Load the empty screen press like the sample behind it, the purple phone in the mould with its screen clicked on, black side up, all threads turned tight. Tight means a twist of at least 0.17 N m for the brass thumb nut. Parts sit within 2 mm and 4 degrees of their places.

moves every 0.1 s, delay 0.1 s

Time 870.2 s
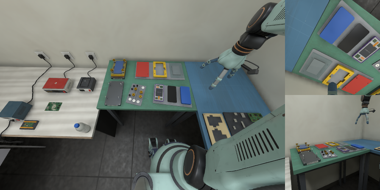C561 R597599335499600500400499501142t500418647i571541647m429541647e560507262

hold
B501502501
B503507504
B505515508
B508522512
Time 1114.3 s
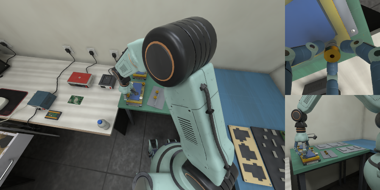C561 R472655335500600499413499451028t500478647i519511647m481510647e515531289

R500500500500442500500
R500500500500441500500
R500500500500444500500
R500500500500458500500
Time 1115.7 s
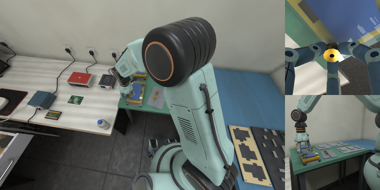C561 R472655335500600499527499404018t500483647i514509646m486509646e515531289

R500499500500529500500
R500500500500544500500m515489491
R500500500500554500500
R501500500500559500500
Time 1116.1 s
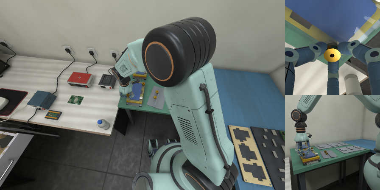C561 R472655335500600499476499403018t500483647i515508646m486510646e515531289

R501500500500560500500
R501500500500560500500
R500500500500559500500m514488491
R500499500500559500500
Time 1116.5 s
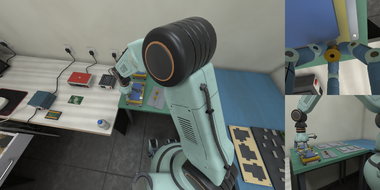C561 R472655335500600499415499448018t500483647i515509646m486510646e515531289

R501500500500558500500
R501500500500558500500
R501500499499559500500
R501500499499560500500
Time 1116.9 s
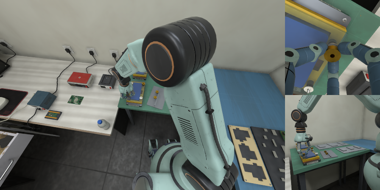C561 R472655335500600500406500533018t500483647i515509646m486510646e515531289

R501500500500560500500i485490491m514487491
R500500499500560500500
R500499499500560500500
R501500499500559500500
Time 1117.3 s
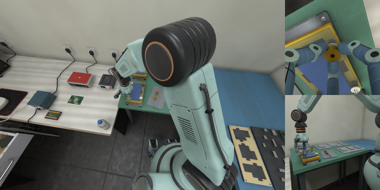C561 R472655335500600499467500594018t500483647i515509646m486510646e515531289

R501500499500559500500
R501499499500559500500
R500500499500559500500
R500500499500559500500
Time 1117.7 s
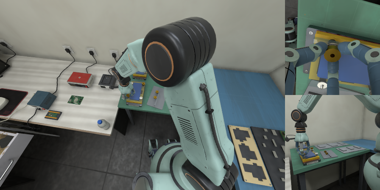C561 R472655335500600499553501585018t500483647i515509646m486509646e515531289

R500499499500559500500
R500500500500559500500m513486491
R500500500500559500500
R500500499500559500500
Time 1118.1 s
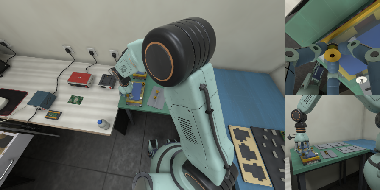C561 R472656335500600499599500512018t500483647i515509646m486509646e515531289

R500500499500555500500
R500500500500535500500
R500500500500512500500
hold
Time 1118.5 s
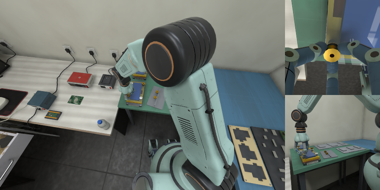C561 R472656335500600499581500441018t500483647i514509646m485509646e515531289

hold
R500500500500493500500t500511495i489492494m511490494
R500499500500483500500t500504498i496497498m504496498
R500500500500467500500t500499500i501500500m499501500
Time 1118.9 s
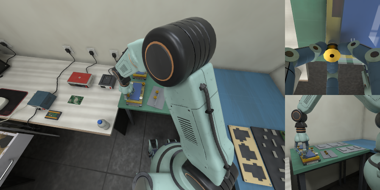C561 R472656335500600499585500447018t500482647i514509646m485508647e515531289

R500500500500452500500t500497500i503501500m498502500
R500500499500444500500t500496500i504502500m497502500
R500500499500442500500
R500500500500442500500
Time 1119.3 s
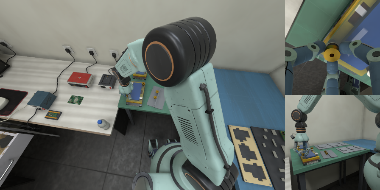C561 R472655335500600499600500505024t500479647i517510646m483510647e515531289

R500500501500442500500m499501500
R500500500500443500500
R500500500500443500500
R500500500500443500500
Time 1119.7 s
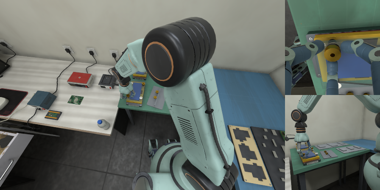C561 R472655335500600499552501586028t500478647i519511646m481511647e515531289

R500500500500442500500
R500500500500443500500
R500500500500443500500
R500500500500443500500
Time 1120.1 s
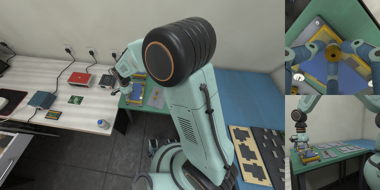C561 R472655335500600500468500595028t500478647i519511646m481511647e515531289

R500500500500443500500
R500500500500443500500
R500500500500443500500
R500500500500443499500
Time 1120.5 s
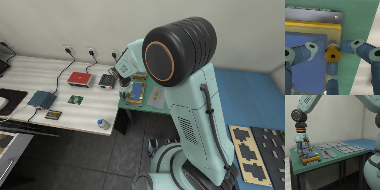C561 R472656335500600500407500538028t500478647i519511646m481511647e515531289

R500500500500442499500
R500500500500442500500
R500500500500442500500
R500500500500443500500
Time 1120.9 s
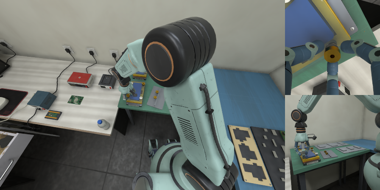C561 R472656335500600500407500463028t500478647i519511646m481511647e515531289

R500500500500443500500
R500500500500443500500
R500500500500443500500
R500500500500442500500
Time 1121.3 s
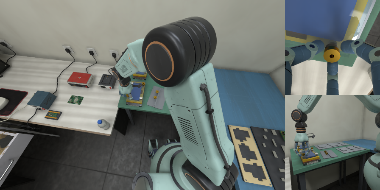C561 R472655335500600499478499403028t500478647i519511646m481511647e515531289

R500500500500445500500
R500500500500459500500
R500500500500475500500t500506499i497497500m505497499
R500500500500488500500
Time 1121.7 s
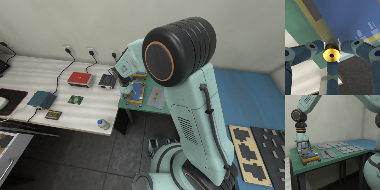C561 R472655335500600499546499411028t500478647i519511646m481511647e515531289

Rt500506500i496497501m505497500
R500500500t500500499i496498500m499500500
Rt500503499i497499499m503498499
Rt500508496i491495495m509494495
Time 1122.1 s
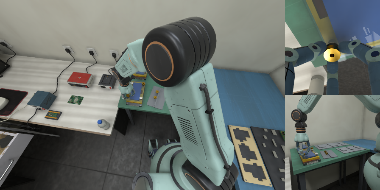C561 R472655335500600499552499414022t500481647i516509647m484509647e515531289

Rt500511495i489494493m512493493
Ri490494494
R500500500500502500500
R500499500500514500500t500509496m510493495
R500499500500529500500
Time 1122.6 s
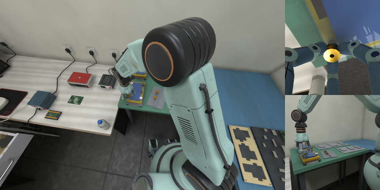C561 R472656335500600499544499410019t500482646i515509646m486509646e515531289

R500499500500544500500
R500500500500553500500
R500500500500557500500t500510496i489493494m511491494
R500499500500558500500t500511495i487492493m513490493
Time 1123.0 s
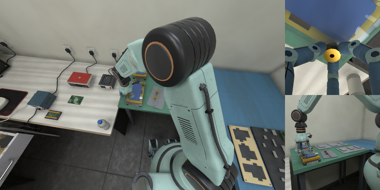C561 R472656335500600499472499404019t500482646i515509646m486509646e515531289

R501499500500558500500t500513494i486491492m514489491
R501500500500557500500
R501500500500558500500
R501499500500558500500
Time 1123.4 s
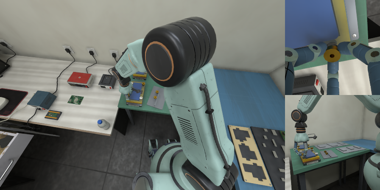C561 R472656335500600500414499450018t500483646i515508646m486509646e515531289

R501499500499557500500
R501500500499557500500
R501500499500558500500
R501499499500558500500
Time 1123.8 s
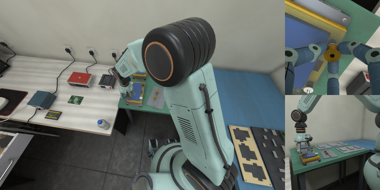C561 R472656335500600500410500543018t500483646i515509646m486509646e515531289

R501499499500558500500m513488491
R501500499500557500500
R501499499500558500500
R501499499499557500500
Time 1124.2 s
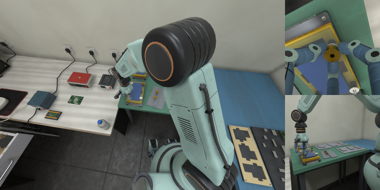C561 R472656335500600500475500597018t500483646i515509646m486509646e515531289

R501500499500557500500
R500499499500558500500
R500499499500557500500i485492492m512487492
R500500499500557500500
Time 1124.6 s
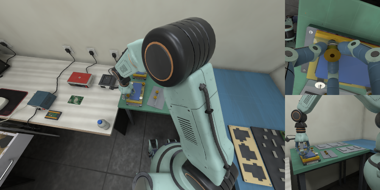C561 R472656335500600499548501588018t500483646i515508646m486509646e515531289

R500499499500558500500
R500499499500557500500
R500500499500557500500
R500500499500557500500
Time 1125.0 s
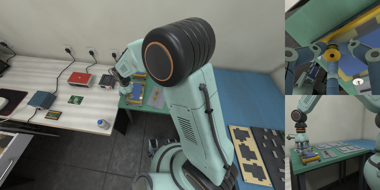C561 R472656335500600499599500510018t500483646i515509646m486509646e515531289

R500499500500558500500
R500499500500554500500
R500499500500533500500
hold
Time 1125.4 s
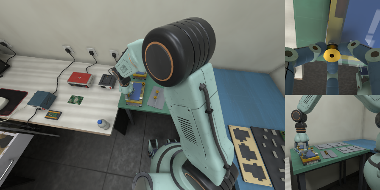C561 R472656335500600499583500445018t500482646i514509646m486508646e515531289

R500500500500502500500
Ri487490492
hold
R500499500500499500500t500510496i490493494m510491494
R500499500500493500500t500503498i496498498m504497498
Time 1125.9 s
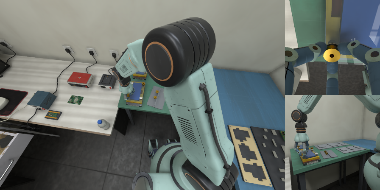C561 R472656335500600499581500441018t500482646i515509646m485508646e515531289

R500500500500484500500t500499500i501501500m499501500
R499500500500467500500t500497500i503502500m497502500
R499500500500450500500
R500500500500442500500
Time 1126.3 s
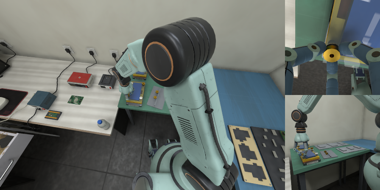C561 R472656335500600499597500474024t500480647i517511646m483509646e514531289

R501500500500441500500i501500500m499501500
R500500500500442500500
R500500500500441500500t500499500i501500500m499501500
R500500500500442500500
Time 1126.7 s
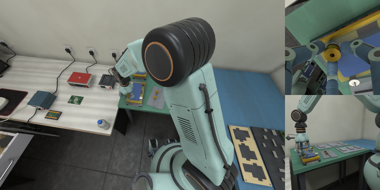C561 R472656335500600499581500558026t500479647i518511646m482510646e514531289

R500500500500442500500
R500500500500441500500
R500500500500441500500i501500501
R500500500500441500500
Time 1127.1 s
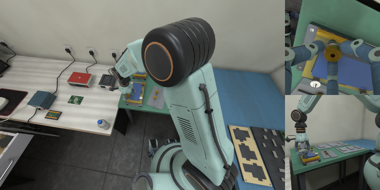C561 R472656335500600500507500600027t500478647i518511646m481511646e514531289

R500500500500442500500
R500500500500441500500
R500500500500441500500
R500500500500442500500
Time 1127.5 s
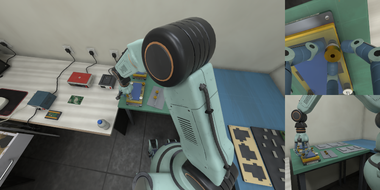C561 R472656335500600500427500568028t500478647i519511647m481511646e515531289

R500500500500442499500
R500500500500441499500
R500500500500442500500
R500500500500441500500
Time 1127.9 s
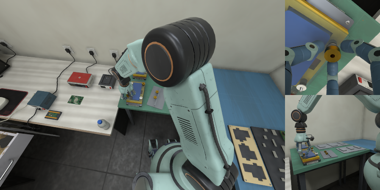C561 R472656335500600500401500486028t500478647i519511647m481511646e514531289

R500500500500441500500
R500500500500441500500
R500500500500441500500
R500500500500441500500
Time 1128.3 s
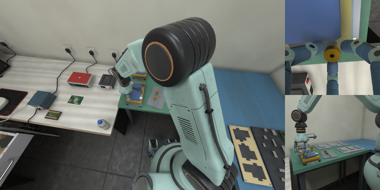C561 R472656335500600500438499421028t500478647i519511647m481511646e515531289

R500500500500444500500
R500500500500458500500
R500500500500474500500t500505500i495497500m503498501
R500500500500488500500
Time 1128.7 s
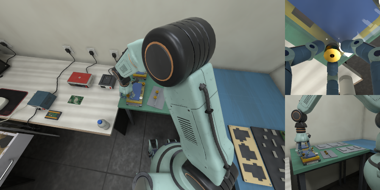C561 R472656335500600499512499401028t500478647i519511647m481511646e515531289

Rt500505500i495497499m504498500
Rt500500499i499499500m505497500
Rt500504499i495497498m505497498
Rt500511495i486492493m513492493
Rt500515493i481489489m517490489
Rm516491490
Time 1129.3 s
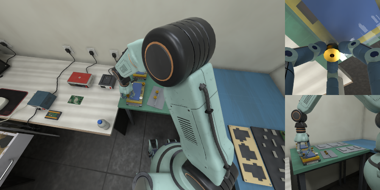C561 R472656335500600499522499402018t500483646i515509647m485509647e515531289

R500499500500501500500i484490490
R500499500500507500500t500513494i484489490m515490491
R500499500500517500500
R500499500500535500500
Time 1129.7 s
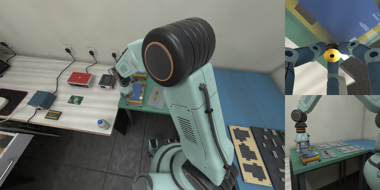C561 R472656335500600499514499401018t500483646i515509647m486509646e515531289

R500499500500550500500
R500499500500557500500t500514493i483489489m515489490
R501499500500559500500t500516492i481488488m518487489
R501499500500559500500t500518491i478487486m520486487
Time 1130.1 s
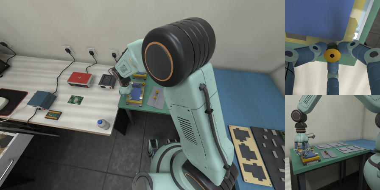C561 R472656335500600499434499425018t500483646i514508647m486509646e515531289

R501499500500558500500m521486486
R501499500500559500500m521485486
R500499500500559500500i478485486
R500499500500559500500
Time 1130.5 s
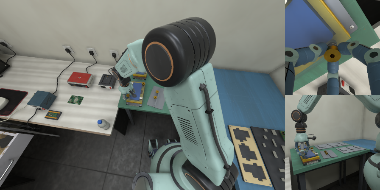C561 R472656335500600500400500502018t500483646i514509647m486509646e515531289

R501499500500559500500
R501499500500558500500
R501499499500559500500
R501500499500559500500
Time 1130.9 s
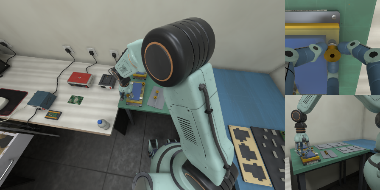C561 R472656335500600500438500579018t500483646i515508647m486509646e515531289

R501500499500559500500
R501499499500559500500i477486485m519484486
R500499499500559500500
R500499499500559500500
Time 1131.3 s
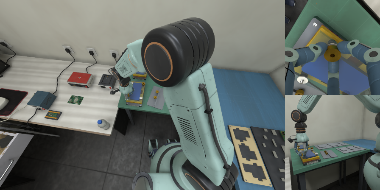C561 R472656335500600499522500598018t500483646i515508647m487510646e514531289

R500499499500558501500
R500499499500559500500m518482486
R500499500500559500500
R499499500500560500500i474490485m515480487
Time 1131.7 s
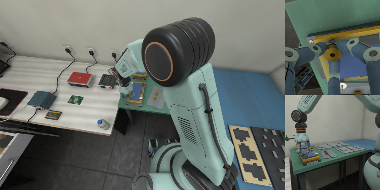C561 R472656334500600499589500546018t500483646i517505647m488511646e514531289

R499499500501558500500
R500499502501549500500i471495484m514483488
R500500501500539500500t501518490i471498484m515481487
R500499500500530500500t501518490i472502486m514478487
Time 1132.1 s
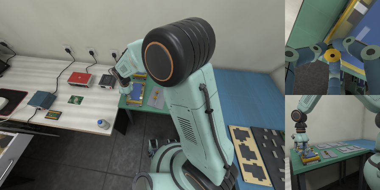C561 R472656335500600500598500480017t500483646i516499646m489512646e515531289

R501499499500521500500t501518491i472504487m513475486
R501499499500512500500t501517491i472505487m512473486
Rt501517491i471506487m512472486
Rt501517491i470507487
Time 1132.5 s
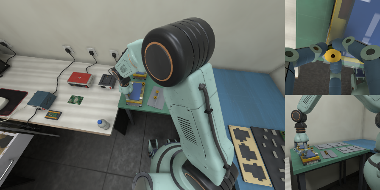C561 R472656335500600499590500456017t500484646i516499645m489513646e515531289

Rt501517490i470508486
Rt501513493i477505490m512479489
Rt500505498i493500497m504494497
Rt500499500i501500500m499500500
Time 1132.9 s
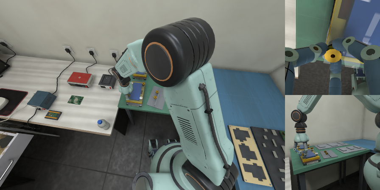C561 R472656335500600499590500456017t500484646i517499646m489513646e515531289

Rt500497500i502502500m497501500
Rt500495500i503504500m495502500
R501500500t500495500i504510500m493500500
Rt500495500i504511500m494498500
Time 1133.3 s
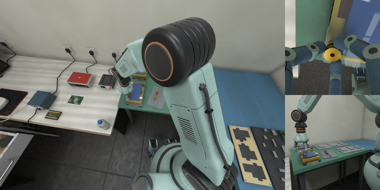C561 R472656335500600499590500455026t500478646i521502646m485515646e515531289

Rt500499500i501510501m495497501
Ri499505501
hold
hold
Ri499500500
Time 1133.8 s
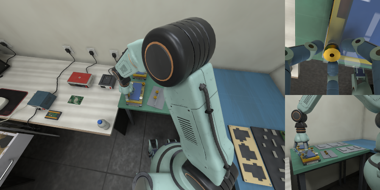C561 R472656335500600499590500456030t500477646i521511647m480512647e515531289

hold
R500499500t500499500i500501500m499500500
R501493500
R503487500
R514486501500499500500
R526488502
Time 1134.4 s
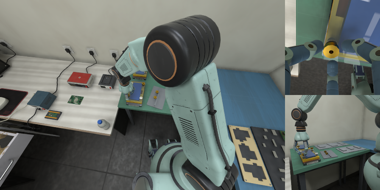C561 R473653335500600499590500456032t500476646i521512647m479512647e516530288

R539492502500498500500
R548496503500498500500
R552500503500498500500
R553504503500498499500
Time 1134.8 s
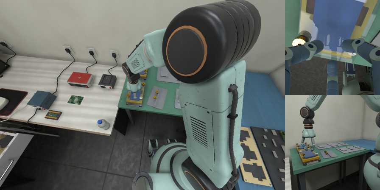C561 R491649336499600500591501458032t500476646i521512647m479512647e528523286

R553508503500498499500
R551511503500498499500
R544514503500498499500
R536517502
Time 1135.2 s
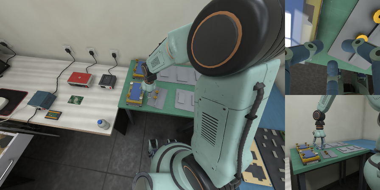C561 R514653337500600500592500461032t500476646i521512647m479512647e536522287

R523518501
R511514501
R504508500
hold
